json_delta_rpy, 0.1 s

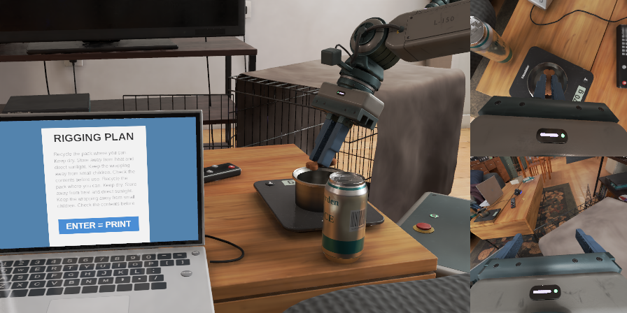R 406 -334 219, 54 75 -38, 77 -62 -13, 110. L 258 482 100, 22 47 -86, 91 -42 1, 11. Camera -125 1355 407, 51 -80 -31, -84 -54 1

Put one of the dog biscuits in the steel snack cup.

{"right": {"position": {"x": 0.0, "y": -0.1, "z": 0.0}}, "left": {"position": {"x": -0.2, "y": 1.2, "z": -11.3}, "rotation": {"roll": 0.3, "pitch": 0.0, "yaw": 0.3}, "grip": 0.06}}
